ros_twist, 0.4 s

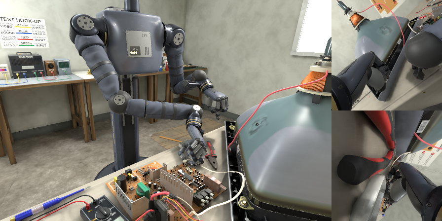R 520 -26 706, 8 -81 -57, 99 10 0, 9, tips 17 30 106, 17 64 108, 7 43 74, -10 40 66, -21 39 59. L 435 225 802, 32 1 -95, -95 5 -32, 0, tips 21 -44 80, 18 -47 124, 6 -44 75, -10 -40 66, -22 -39 60. Base. Camera 955 -409 1108, -78 53 -34, 55 83 2

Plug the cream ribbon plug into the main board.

right_twist: {linear: {x: 0.002, y: 0.000, z: -0.004}, angular: {x: 0.00, y: 0.00, z: 0.00}}
right_gripper: {position: 0.009}
right_thumb: {thumb_x: 0.000, thumb_y: 0.000, thumb_z: 0.000}
right_index: {index_x: 0.000, index_y: 0.000, index_z: 0.000}
right_middle: {middle_x: 0.000, middle_y: 0.000, middle_z: 0.000}
right_ring: {ring_x: 0.000, ring_y: 0.000, ring_z: 0.000}
right_little: {little_x: 0.000, little_y: 0.000, little_z: 0.000}
left_twist: {linear: {x: 0.000, y: 0.000, z: 0.000}, angular: {x: 0.00, y: 0.00, z: 0.00}}
left_gripper: {position: 0.000}
left_thumb: {thumb_x: 0.000, thumb_y: 0.000, thumb_z: 0.000}
left_index: {index_x: 0.000, index_y: 0.000, index_z: 0.000}
left_middle: {middle_x: 0.000, middle_y: 0.000, middle_z: 0.000}
left_ring: {ring_x: 0.000, ring_y: 0.000, ring_z: 0.000}
left_little: {little_x: 0.000, little_y: 0.000, little_z: 0.000}
cmd_vel: {linear: {x: 0.000, y: 0.000}, angular: {z: 0.000}}
